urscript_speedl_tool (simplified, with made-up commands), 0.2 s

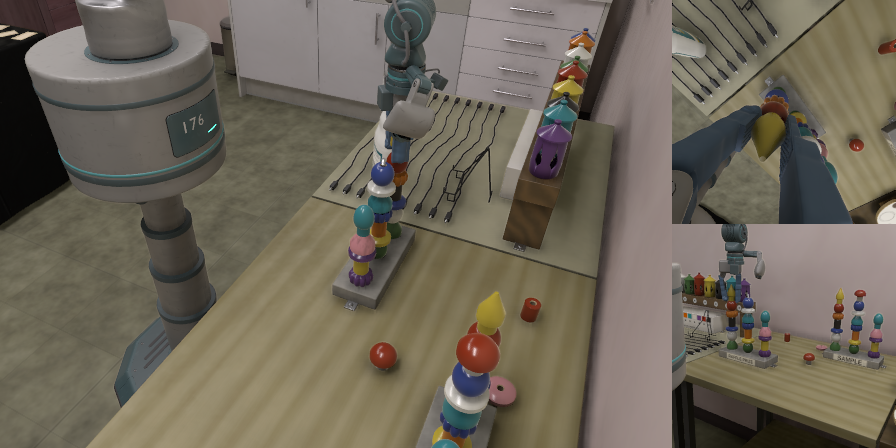R 122 496 831, 1 100 -1, 17 -1 -99, 29. Base. Camera 731, 0 62 78, 100 0 0

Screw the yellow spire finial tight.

speedl(in_tool([-0.011, 0.000, 0.001, -0.01, -0.01, 0.65]), a=5)
rq_move(253)
set_base([0.000, 0.000, 0.00])
